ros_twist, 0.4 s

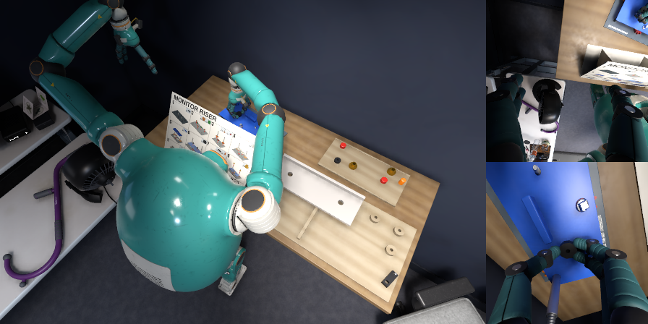R 532 109 910, 0 1 -100, -84 54 1, 18, tips 0 -18 144, 12 17 146, -12 16 146. L 332 410 1216, -1 -1 -100, 0 -100 1, 126, tips 0 75 145, 12 -74 147, -12 -74 147. Base. Camera -220 -358 1876, 46 28 -84, 48 -88 -3

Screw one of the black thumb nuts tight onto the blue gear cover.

right_twist: {linear: {x: 0.002, y: 0.006, z: 0.000}, angular: {x: 0.00, y: -0.01, z: 1.94}}
right_gripper: {position: 0.022}
right_thumb: {thumb_x: 0.000, thumb_y: -0.019, thumb_z: 0.006}
right_index: {index_x: 0.000, index_y: 0.019, index_z: 0.004}
right_middle: {middle_x: 0.000, middle_y: 0.016, middle_z: 0.004}
left_twist: {linear: {x: 0.000, y: 0.000, z: 0.000}, angular: {x: 0.00, y: 0.00, z: 0.00}}
left_gripper: {position: 0.126}
left_thumb: {thumb_x: 0.000, thumb_y: 0.000, thumb_z: 0.000}
left_index: {index_x: 0.000, index_y: 0.000, index_z: 0.000}
left_middle: {middle_x: 0.000, middle_y: 0.000, middle_z: 0.000}
cmd_vel: {linear: {x: 0.000, y: 0.000}, angular: {z: 0.000}}
